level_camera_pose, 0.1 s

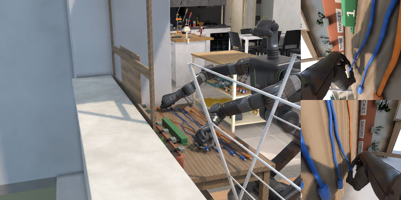R 70 669 2142, -40 66 63, -85 0 -53, 2, tips 18 34 106, 18 58 108, 7 45 63, -10 41 56, -22 41 51. L 244 668 1442, 10 66 -74, 99 0 14, 2, tips 17 -34 106, 18 -58 108, 7 -45 63, -10 -42 56, -22 -41 51. Base. Camera 685, -1 27 96, 100 4 0
R517667786460566563415500447002t500500500i500500500m500500500r500500500l500500500 L561667611510566426599500514002t500500500i500500500m500500500r500500500l500500500 B500500500

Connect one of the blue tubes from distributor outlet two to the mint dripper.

R518666785460566563415500447000t501511494i502490494r500501500l501500500 L561666611510566426599500514001t501491495i502511494l501501500
